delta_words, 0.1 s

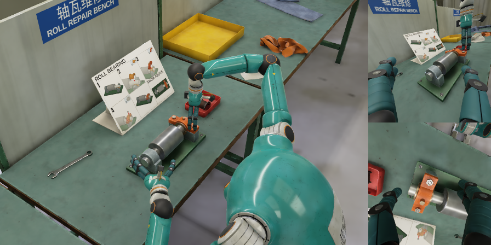R 63 1112 1353, 0 100 1, -16 1 -99, 115, tips 0 -67 146, 12 65 148, -12 66 147. L -95 1063 1034, -18 7 98, 96 23 15, 126, tips 0 75 145, 12 -74 147, -12 -74 147. Base. Camera 1258, 1 65 76, 100 -2 0

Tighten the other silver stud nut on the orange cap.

R down 2 ccw 21 close 15t500508499i500490499m500490499 L right 0 B500500500
